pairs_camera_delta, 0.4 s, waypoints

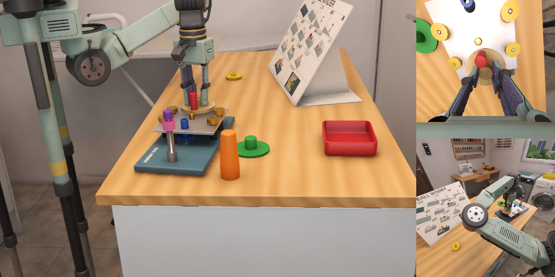R -26 -102 1211, 6 92 39, -87 -14 47, 26. Base. Camera 473, -6 -92 -40

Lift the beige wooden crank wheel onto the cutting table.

position x=-1 y=-11 z=-5 grip=-8
